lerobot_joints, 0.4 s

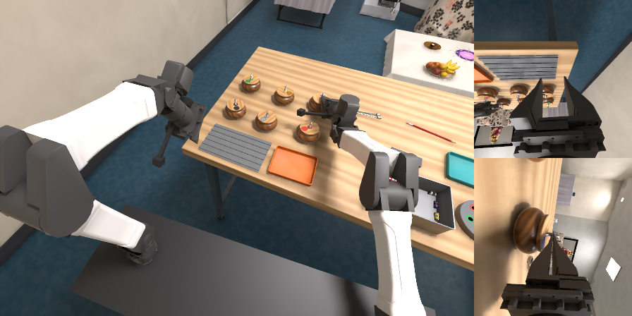R joints 15 70 52 -20 100 92, 782 -94 915, 97 8 -22, 22 1 98, 1. L joints 2 -6 112 46 91 2, 379 292 975, 47 0 -88, 0 100 0, 40. Camera 22 22 1495, 54 18 -83, 31 -95 0
{"right_j1.pos": 14.8, "right_j2.pos": 70.2, "right_j3.pos": 52.5, "right_j4.pos": -19.8, "right_j5.pos": 99.7, "right_j6.pos": 92.4, "right_grip.pos": 2, "left_j1.pos": 1.9, "left_j2.pos": -6.2, "left_j3.pos": 112.4, "left_j4.pos": 45.8, "left_j5.pos": 91.1, "left_j6.pos": 1.6, "left_grip.pos": 54}

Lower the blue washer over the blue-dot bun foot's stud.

{"right_j1.pos": 14.8, "right_j2.pos": 71.4, "right_j3.pos": 52.0, "right_j4.pos": -20.1, "right_j5.pos": 99.7, "right_j6.pos": 92.4, "right_grip.pos": 0, "left_j1.pos": 1.9, "left_j2.pos": -6.2, "left_j3.pos": 112.4, "left_j4.pos": 45.8, "left_j5.pos": 91.1, "left_j6.pos": 1.6, "left_grip.pos": 54}
